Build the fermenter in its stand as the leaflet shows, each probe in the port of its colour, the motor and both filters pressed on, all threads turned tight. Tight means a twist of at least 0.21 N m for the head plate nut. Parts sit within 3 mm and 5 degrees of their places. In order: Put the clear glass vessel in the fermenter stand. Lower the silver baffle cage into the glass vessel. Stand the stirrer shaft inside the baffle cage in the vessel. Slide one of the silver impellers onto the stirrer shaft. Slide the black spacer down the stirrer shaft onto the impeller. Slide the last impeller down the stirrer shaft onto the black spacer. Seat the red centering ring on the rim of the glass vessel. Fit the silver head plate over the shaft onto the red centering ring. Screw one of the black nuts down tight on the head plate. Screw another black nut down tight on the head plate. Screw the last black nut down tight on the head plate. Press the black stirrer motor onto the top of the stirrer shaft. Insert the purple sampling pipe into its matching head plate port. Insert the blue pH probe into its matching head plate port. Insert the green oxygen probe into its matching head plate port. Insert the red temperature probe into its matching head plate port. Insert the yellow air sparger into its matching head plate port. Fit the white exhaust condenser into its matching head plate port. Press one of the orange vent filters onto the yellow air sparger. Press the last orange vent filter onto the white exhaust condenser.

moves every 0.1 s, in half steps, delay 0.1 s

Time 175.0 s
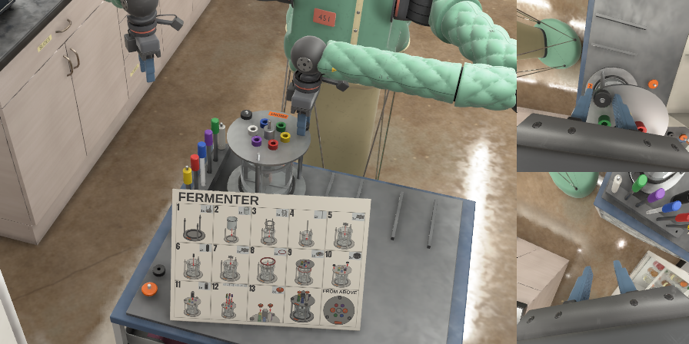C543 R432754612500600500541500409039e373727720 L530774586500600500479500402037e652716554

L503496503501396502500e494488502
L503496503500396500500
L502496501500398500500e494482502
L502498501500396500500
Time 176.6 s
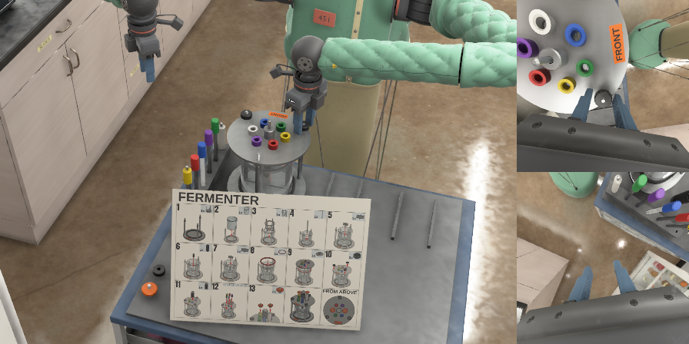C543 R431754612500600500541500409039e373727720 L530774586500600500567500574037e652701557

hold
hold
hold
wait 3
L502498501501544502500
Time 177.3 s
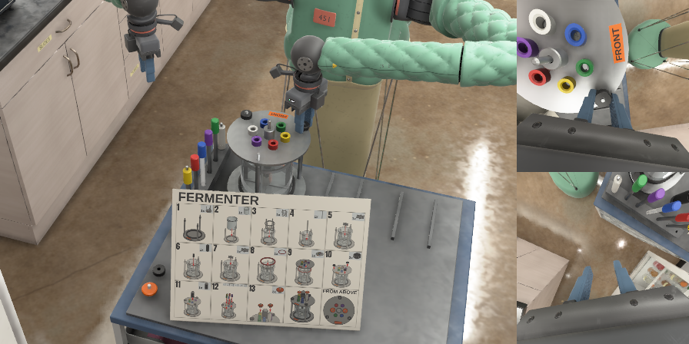C543 R432754612500600500541500409039e373727720 L530774586500600500567500574026e652701557

L502498501501588502500e496526493
L502498501500602500500
L502498501501602502500
L502498501501604502500e496530493
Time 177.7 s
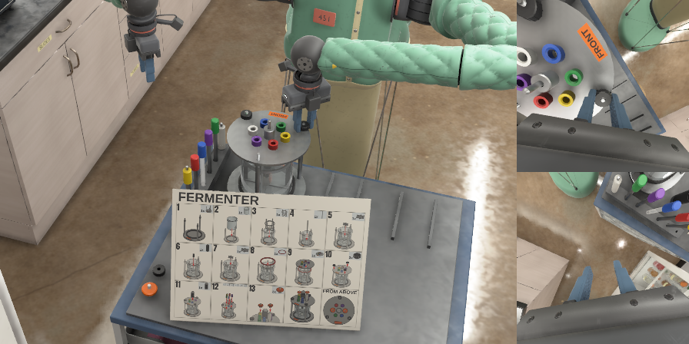C543 R431754612500600500541500409039e373727720 L530774586500600500597500523026e652706556

L502498501500606500500
L502498501501606502500
L502498501501602502500e495524495
L502498501500602500500
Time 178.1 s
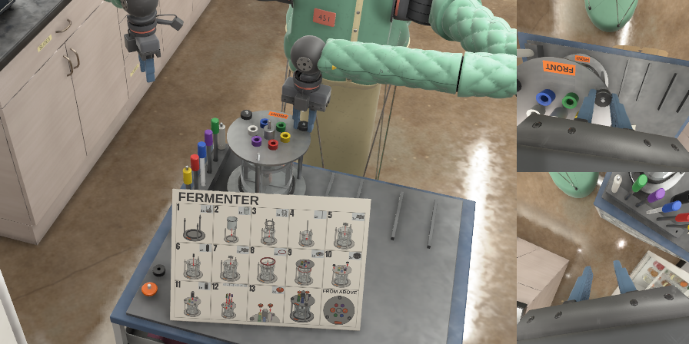C543 R431754612500600500541500409039e373727720 L530774586500600500585500447026e652710555

L502498501500604500500
L502498501500604500500e496528493
L502498501500602500500
L504498501500602500500e495522495
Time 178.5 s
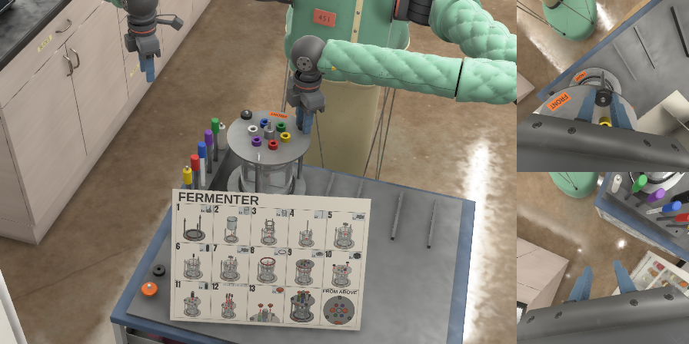C543 R431754612500600500541500409039e373727720 L530774586500600500522500402026e652715554

L504498501500604500500
L504498501500604500500e493524496
L504498501500602500500
L504498501500604500500e491520496
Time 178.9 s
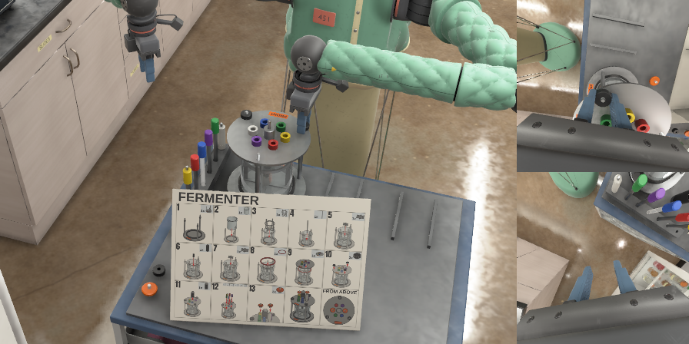C543 R431754612500600500541500409039e373727720 L530774586500600500455500411026e652718554

L504498499500602500500
L502498499500604500500e491520496
L502498499500604500500
L502498499500602500500e495514497
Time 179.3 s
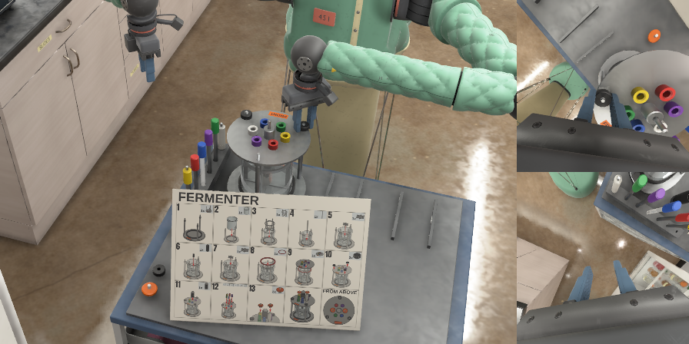C543 R432754612500600500541500409039e373727720 L530774586500600500405500469026e652721554

L502498499500602500500
L502498499500604500500
L502498499500604500500e493520496
L502498499500604500500
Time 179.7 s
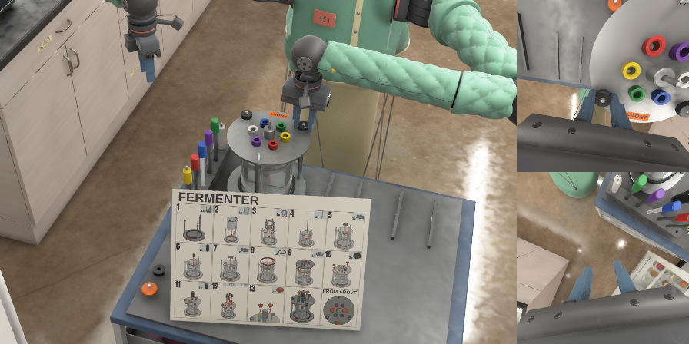C543 R432754612500600500541500409039e373728719 L530774586500600500411500545026e652724553

L502500499500604500500e497516497
L502500499500604500500
L502498499500594500511
L502498499500560500500
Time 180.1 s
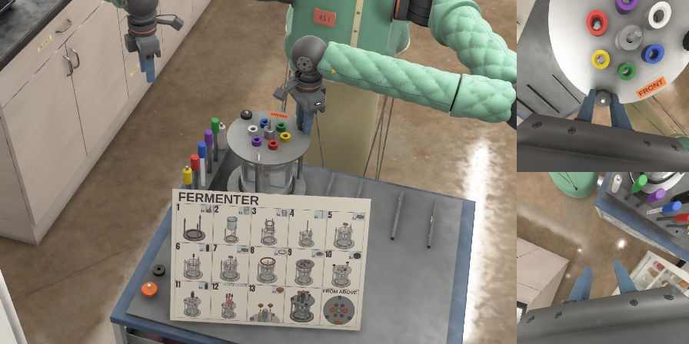C543 R432754612500600500541500409039e373727720 L531774586500600500468500595026e652727553

L502498499500522500500
hold
L503496505500492500500
L503496505500456500500e496496499
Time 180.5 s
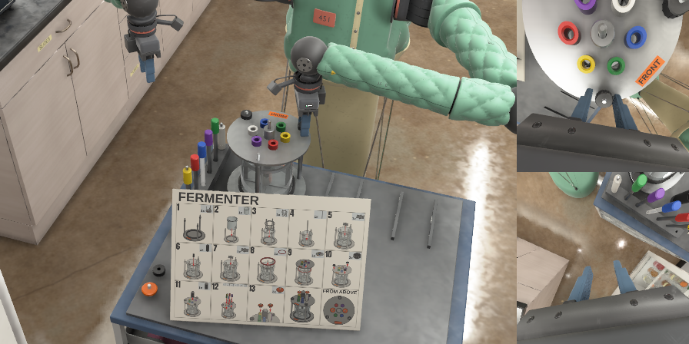C543 R431754612500600500541500409039e373727720 L530774585500600500495500600037e652729553

L503498503501418502500
L502498501501400502500e496490501
L502498501500398500500
L502496501500396500500
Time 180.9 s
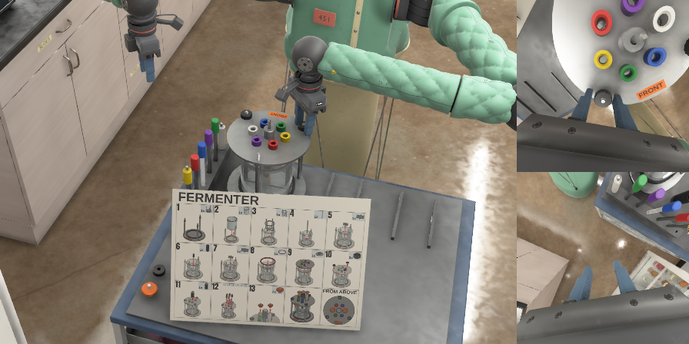C543 R432754612500600500541500409039e373727720 L530774586500600500446500584037e652726553

L502498501500394500500e494492500
L502498501500398500500
L502496501500398500500e494484502
L502498501500400500500
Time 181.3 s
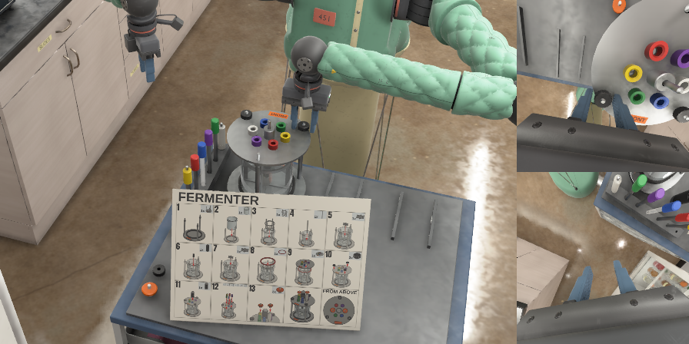C543 R431754612500600500541500409039e373727720 L530774586500600500402500520037e652723553

L502496501500398500500
L502496501500398500500
L503498503500396500500e494488500
L503498503500398500500
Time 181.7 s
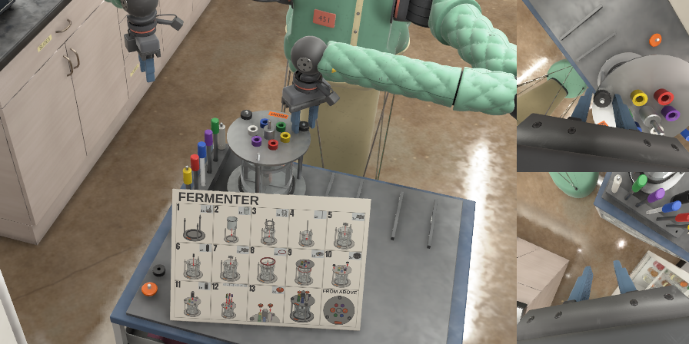C543 R431754612500600500541500409039e373728720 L530774586500600500416500446037e652720554

L502496501500398500500e496484501
L502498501500396500500
L502496501500396500500
L502498501500396500500e494490500
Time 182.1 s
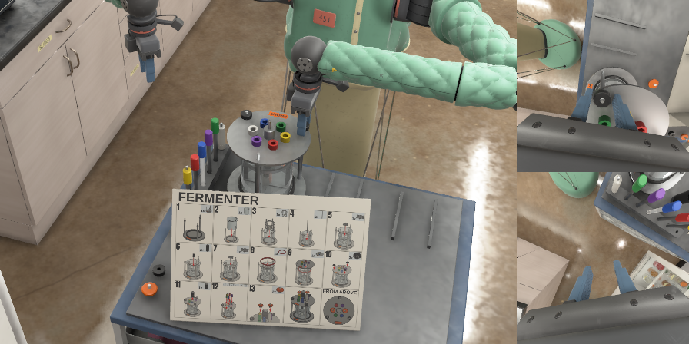C543 R432754612500600500541500409039e373728720 L530774586500600500478500402037e652716554

L502498501500396500500
L503496503500396500500e494482502
L503498503500396500500
L502496501500398500500
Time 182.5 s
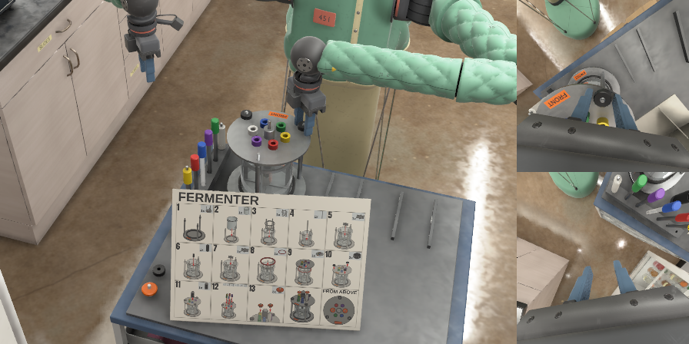C543 R432754612500600500541500409039e373727720 L530774586500600500554500416037e652712555

L502496501500396500500e494486502
L502498501498398501500
L502498501498400501500
L502496501501398502500e497482503
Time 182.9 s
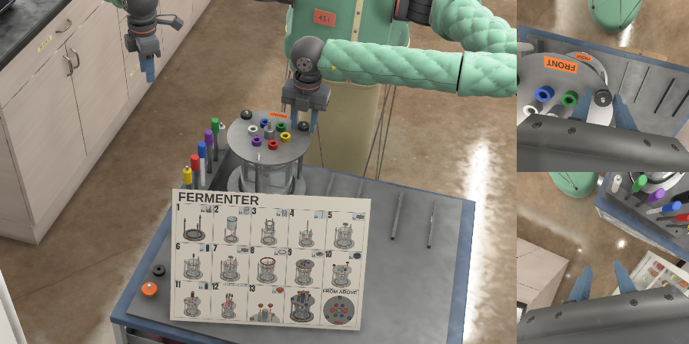C543 R432754612500600500541500409039e373727720 L530774586500600500599500488037e652707556

L504496501501396502500
L505498503500396500500
L503498503500404500500e490484503
L502496501500440500500
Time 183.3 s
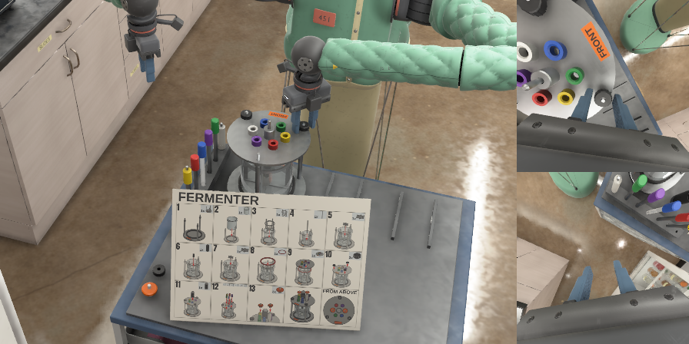C543 R432754612500600500541500409039e373727720 L531774586500600500579500561037e652702557

hold
L502498501
L502498501500500500463
hold
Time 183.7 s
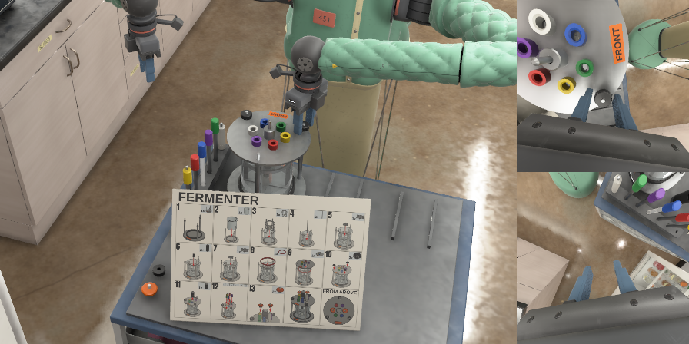C543 R431754612500600500541500409039e373727720 L530774586500600500567500574037e652701557

hold
hold
hold
hold
L502498501501546502500
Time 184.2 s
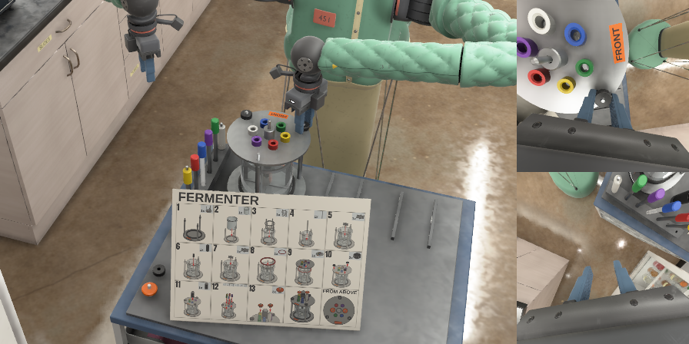C543 R432754612500600500541500409039e373727720 L531774586500600500567499575026e652701557

L502498501501590502500
L502498501501606502500e496526493
L502498501501606502500
L502498501501606502500
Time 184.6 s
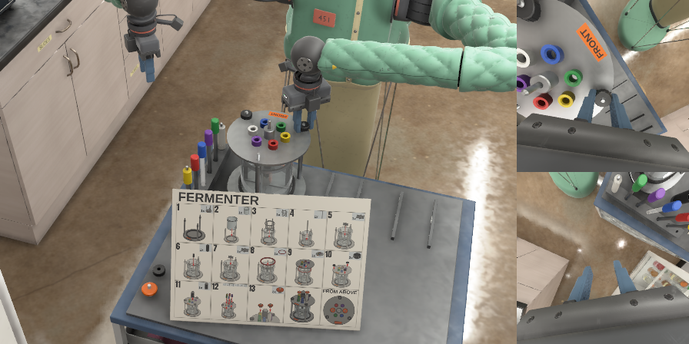C543 R431754612500600500541500409039e373727720 L530774586501600500598499521026e652705556

L502498501501608502500
L502498501501608502500e492528494
L502498501501604502500
L502498501501606502500
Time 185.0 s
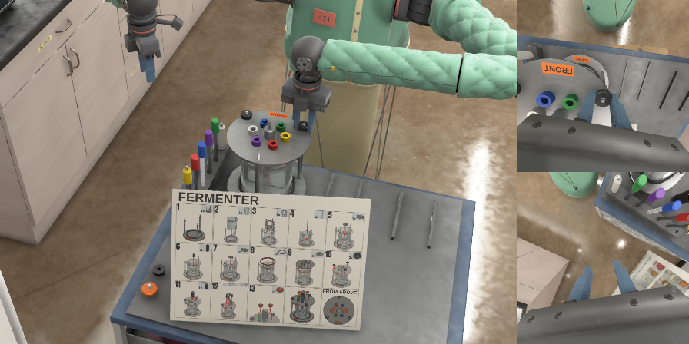C543 R431754612500600500541500409039e373727720 L530774586500600500582500443026e652711555

L502498501500606500500e494526493
L502498501500606500500
L504498501500608500500e493524496
L504498501500608500500
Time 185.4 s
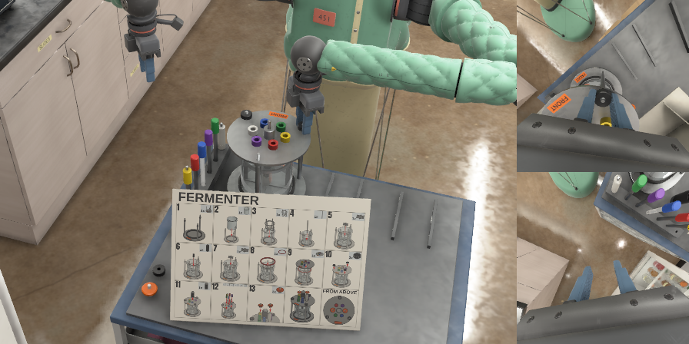C543 R432754612500600500541500409039e373727720 L530774586500600500527500404026e652714554

L504498501500606500500e493522496
L504498501500608500500
L504498501500606500500e491520496
L504498499500604500500
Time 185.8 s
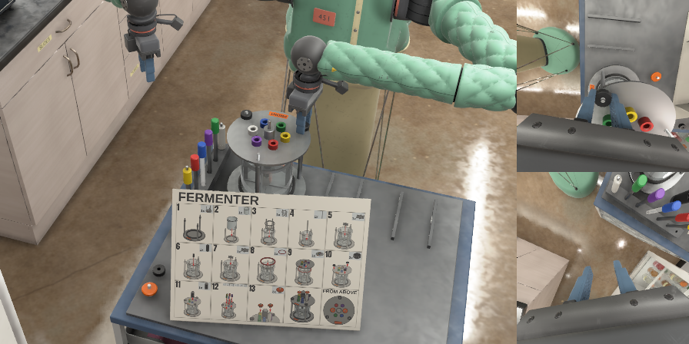C543 R431754612500600500541500409039e373727720 L530774586500600500448500415026e653718554

L504498499500604500500e493516498
L504498499500604500500
L504498499500600500500
L502498499500580500500
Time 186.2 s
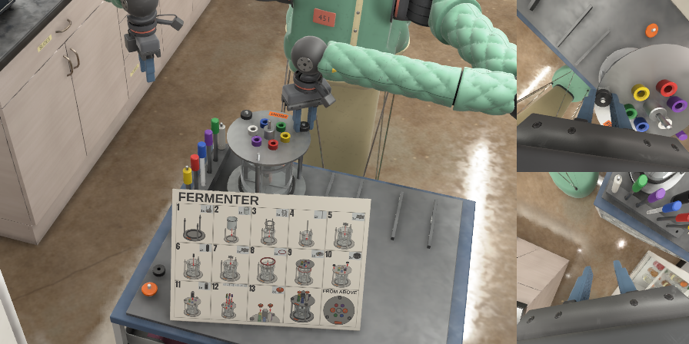C543 R431754612500600500541500409039e373727720 L530774586500600500403500478026e653722554

L502498499500554500500
L502498499500544500500e493504498
L502498499500540500500
L502498499500540500500
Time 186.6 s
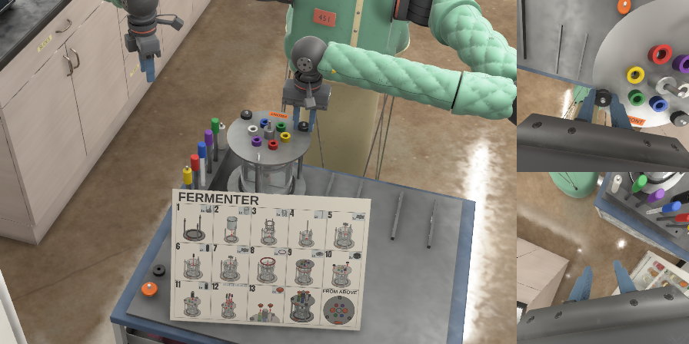C543 R432754612500600500541500409039e373727720 L530774586500600500405500530026e652724553

L502498499500540500500
L502498499500540500500
L502498499500540500500
L502498499500526500500
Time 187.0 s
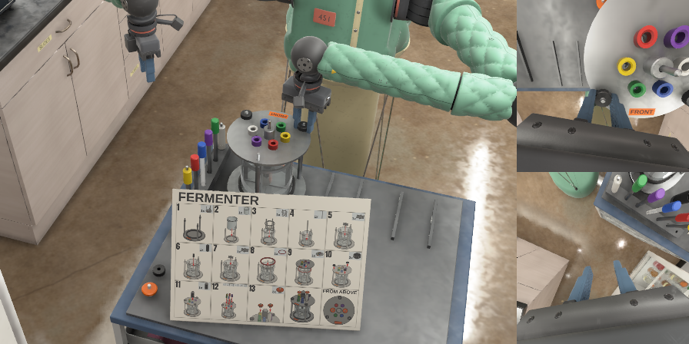C543 R432754612500600500541500409039e373727720 L530774586500600500416500554026e652725553

hold
hold
L502498501500500500500
hold
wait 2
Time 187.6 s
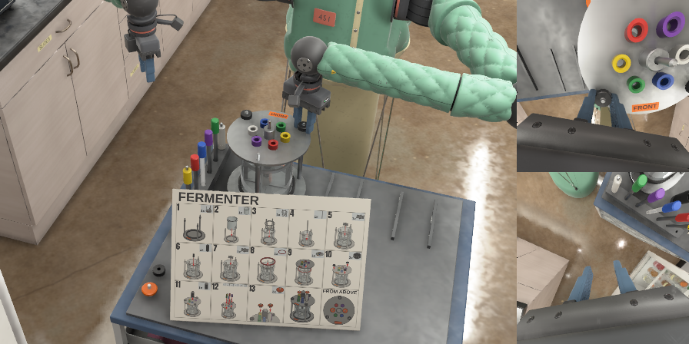C543 R431754612500600500541500409039e373727720 L530774586500600500422500562026e652726553

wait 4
L502498501500500500511
hold
hold
hold
L503496503
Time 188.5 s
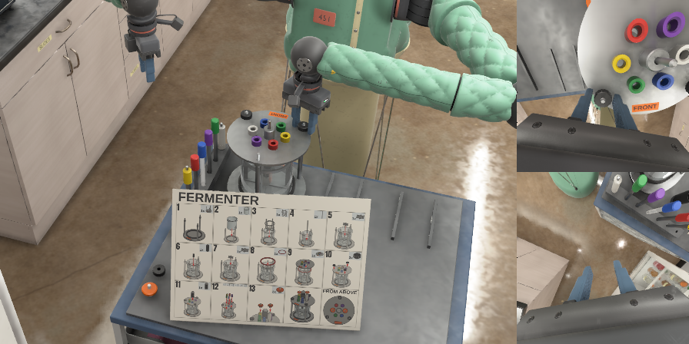C543 R431754612500600500541500409039e373727720 L530774586500600501422500562037e652726553

R505498495500506500500 L503484503
R506500482499518502500 L502466501498502501500
R507504463499532504500 L509442496498498501500
R508508444499546504503 L523422492501490502500
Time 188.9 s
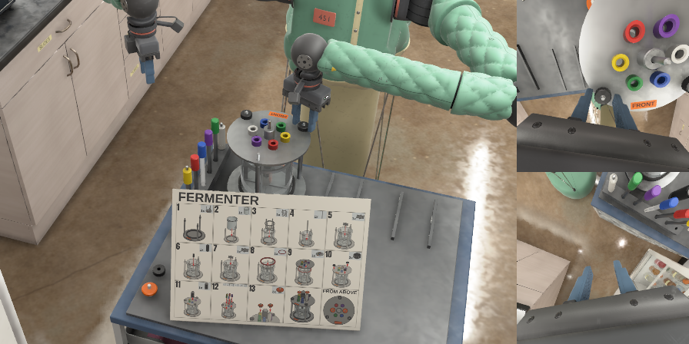C543 R432754609499600500531500405039e373726715 L531770586500600500422500563037e652722554

R512510433499556504500 L549430483501478502500e548466517
R512510429499562504500 L581454471500464500500
R513508431500562506500e512486418 L600476462500456500500
R511508431500560506500 L603484461500454500503
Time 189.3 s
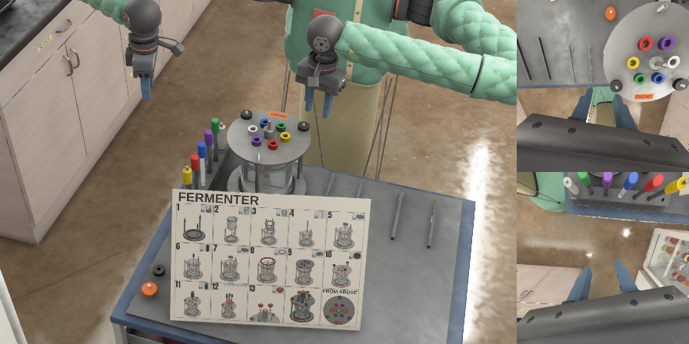C543 R433757596497600501495501400042e374725703 L540758581500600500413500549037e664717557

R509508432500560506500 L604488463500452500500
R507512432501560504500 L602490461500452500500e593506546
R509512432501560504500 L597490460499454498500e589506547
R511510431502562506500 L594490463499456498500e583506549
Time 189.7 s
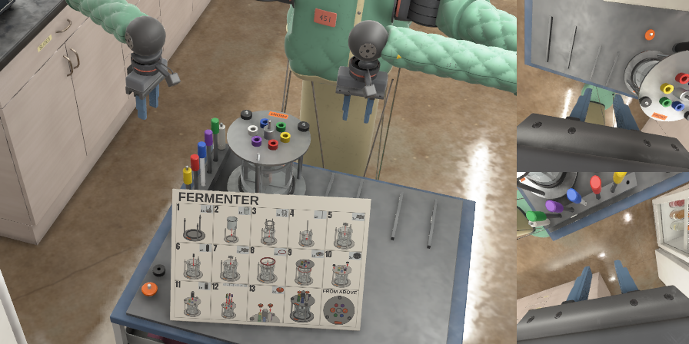C543 R434760580494600504451501413042e377723687 L562756572499600500401499515040e687717567

R511510431502560506500 L581492471500464500500e565506543
R512510433503560503500 L564490477500472500500
R512510433503560503500 L547492484500478500500
R511510431503560503500e535494421 L530496490500486500500
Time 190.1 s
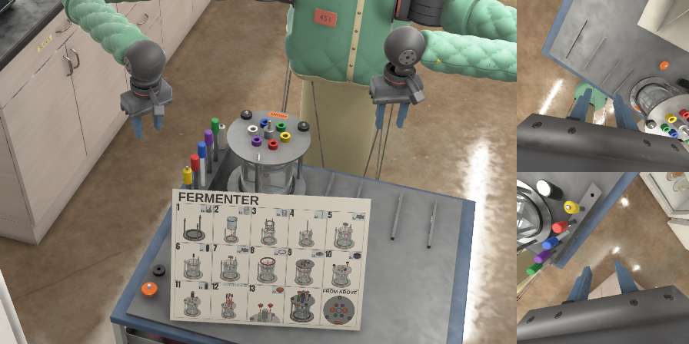C543 R436763562494599511414501449042e383721667 L581754564500600500401500485040e706718578

R511510429502562501500 L517496495499492498500
R511510431502562501503 L508496500
R513512431504562501500 L502496501500498500500
R513510432504560501500
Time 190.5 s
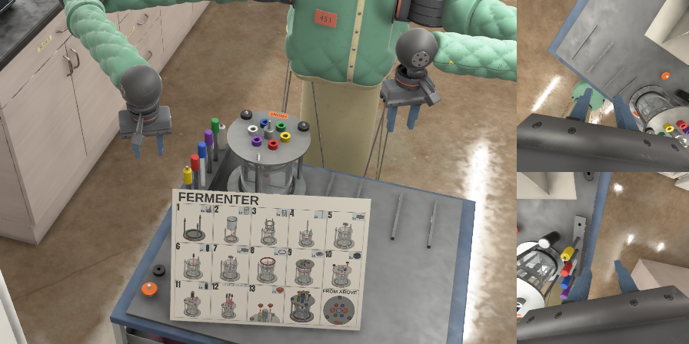C543 R438766548499599515401500489043e388720656 L585754562500600500402500479040e708719579

R513508432504560501500
R513508432504560499500
R513510431502560499500
R512510429502560499500e547506436
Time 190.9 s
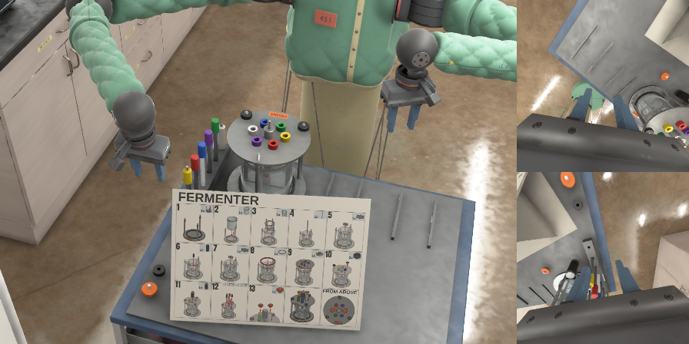C543 R441769531508598518408500539045e397722640 L585754562500600500402500479040e708719580

R512510429503562497500
R512510429503560497500
R512526435501556498500
R512548441499550498500
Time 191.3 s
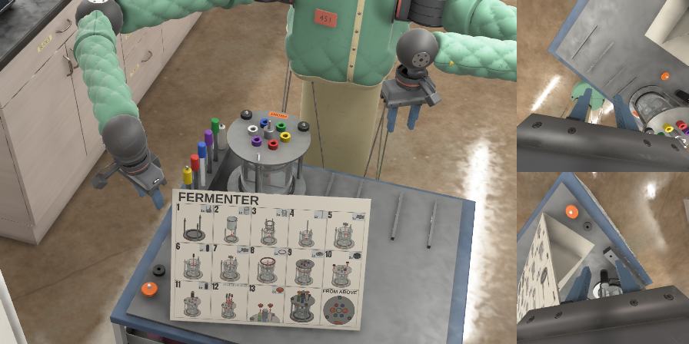C543 R443772514517597515435499576045e406723629 L585754562500600500402500479040e708719580

R504574460499536498500
R502594483500516500500
R498598501
R499598504
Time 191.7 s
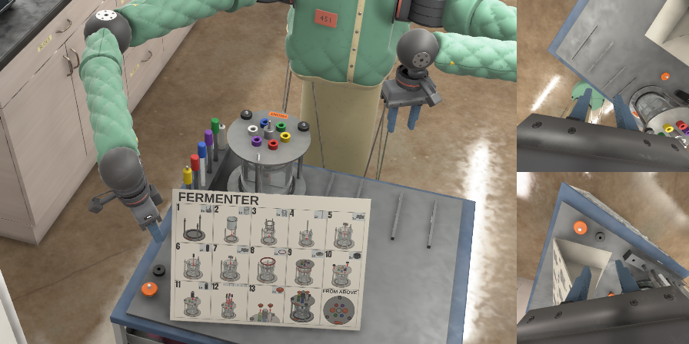C543 R444787506521597512453499588045e408730626 L585754562500600500402500479040e708719580

R499580504
R501564504
R501546502e521526478
R501526502
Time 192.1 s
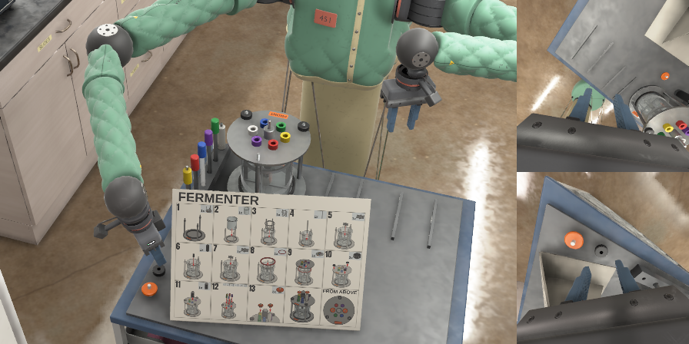C543 R444807507521597512453499588045e409739625 L585754562500600500402500479040e708718580

R501512502
R501506504
hold
hold
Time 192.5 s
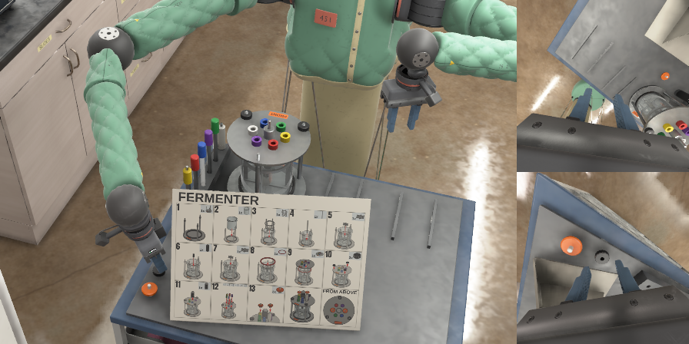C543 R444810507521597512453500588045e409740625 L585754562500600500402500479040e708718580

R499498502
hold
hold
R497498503 L497498505
hold
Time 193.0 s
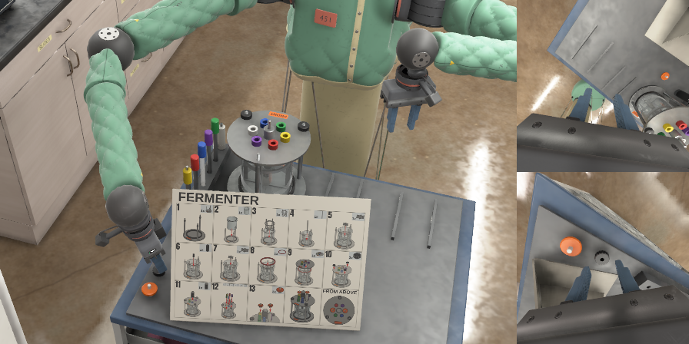C543 R444811507521597512453500588045e409740625 L585754562500600500402500479040e708718580

hold
L499496502
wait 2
R499506502
R501518502
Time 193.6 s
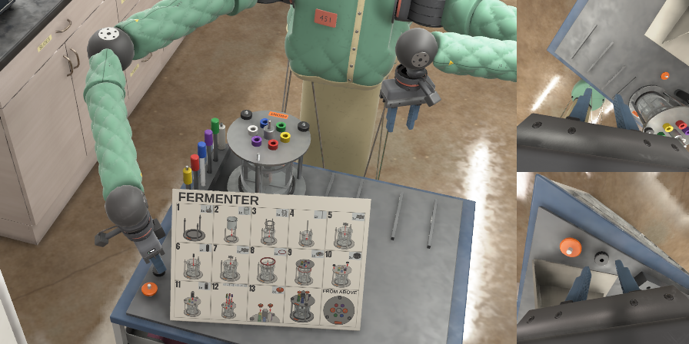C543 R444811507521597512453500588045e409740625 L584754562500600500402500479040e708718579

R501528504
R501530502 L499498502
R499526502
R501520502
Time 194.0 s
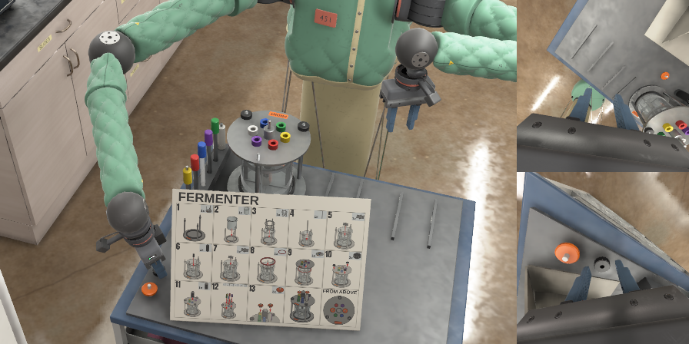C543 R444817507521597512453500588045e409743625 L584754562500600500402500479040e708718579

R499510502
hold
hold
R501496504499502498460
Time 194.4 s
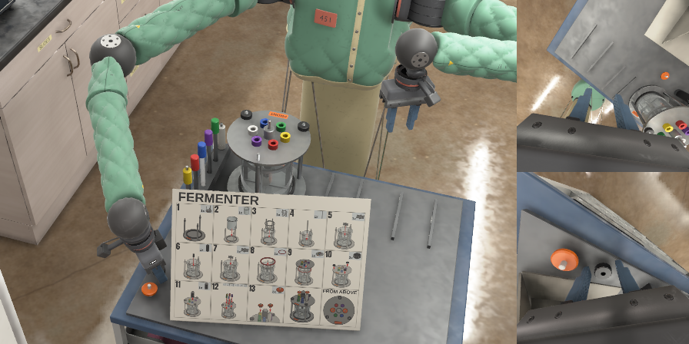C543 R444820506521597512453500588045e410745625 L584754562500600500402500479040e708718579

R501496504499502498460
R499496502500500500460
R501496502500500500472
hold
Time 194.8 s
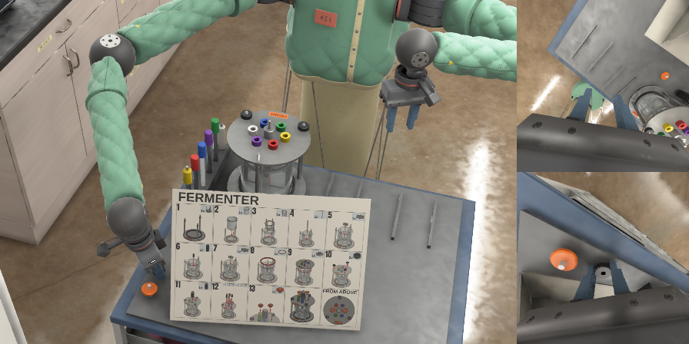C543 R444820507522597511454500589026e409745625 L584754562500600500402500479040e708718579

hold
R499496502
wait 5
R501496502
hold
R501496504
R501496504
hold
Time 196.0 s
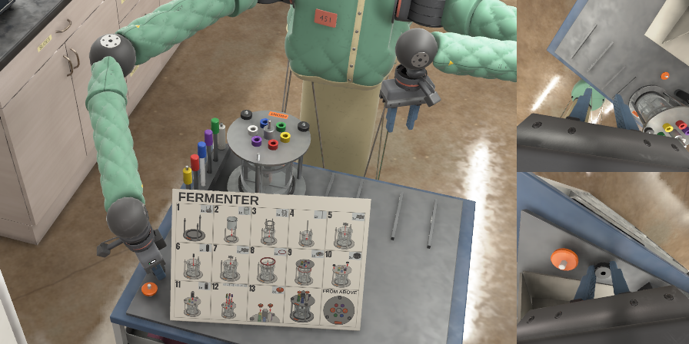C543 R444820507522597511454500589026e409745625 L584754562500600500402500479040e708718579

R501494502
R501478502
R501458502
R499428502
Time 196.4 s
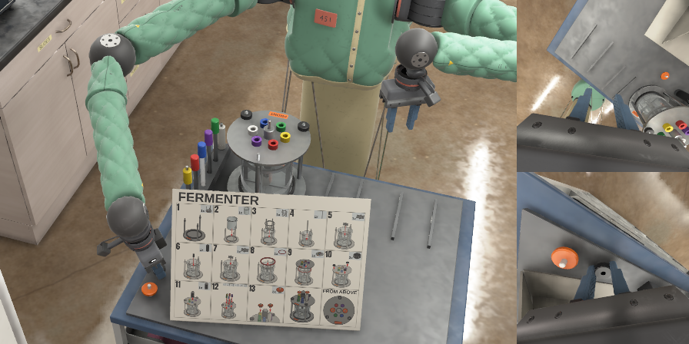C543 R444817506522597511454500589026e409743625 L584754562500600500402500479040e708718579

R501406504
R501388504
R501386504
R499386502500498500500e517450485
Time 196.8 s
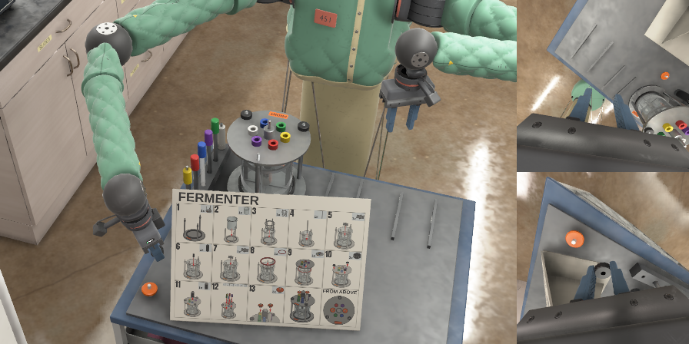C543 R444800507522597511454500589026e408736626 L584754562500600500402500479040e708718579

R502388508e515452488
R512402532500488500500
R524424562500478500500
R535446586500468500500
